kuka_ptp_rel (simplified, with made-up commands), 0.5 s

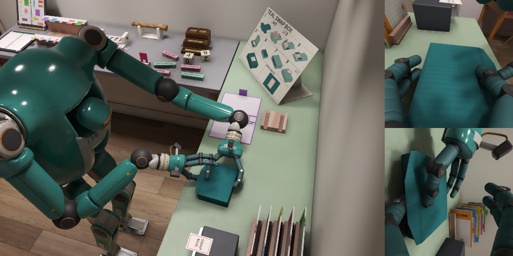R joints 27 10 -36 109 -18 -54 42, 534 12 82, 89 30 -35, 37 1 93, 112, tips 0 -66 145, 12 63 147, -12 63 147. L joints 63 13 -5 34 85 -83 -1, 584 10 46, -5 -91 -41, -100 4 4, 85, tips 0 52 146, 12 -50 147, -12 -51 147. Torso joints 474. Base. Camera 719 -611 989, -24 64 -73, 95 30 -5

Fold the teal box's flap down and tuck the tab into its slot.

R: PTP_REL {A1 -2.15, A2 -0.28, A3 -1.45, A4 3.68, A5 0.40, A6 -3.98, A7 -1.45}
R: GRIP(106.3)
R: SET_thumb({thumb_x 0.0, thumb_y 1.1, thumb_z 0.0})
L: GRIP(84.3)
